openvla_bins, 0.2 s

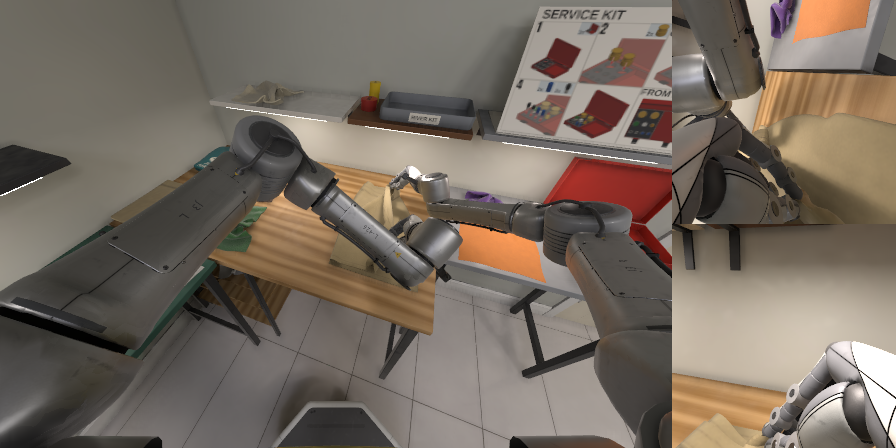R 230 -158 895, -47 25 85, 36 -82 44, 0, tips 17 39 133, 25 50 134, 7 50 135, -11 51 132. L 172 52 661, -46 33 82, -60 57 -56, 0, tips 19 -52 133, 28 -63 134, 5 -60 136, -11 -57 132. Base. Head 0 45. Camera 612, 0 -70 -71

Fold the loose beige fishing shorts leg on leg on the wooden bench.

134 133 130 124 126 130 0 128 128 128 128 128 128 128 128 128 128 128 128 139 136 132 130 127 129 0 128 128 128 128 128 128 128 128 128 128 128 128 128 128 128 128 128
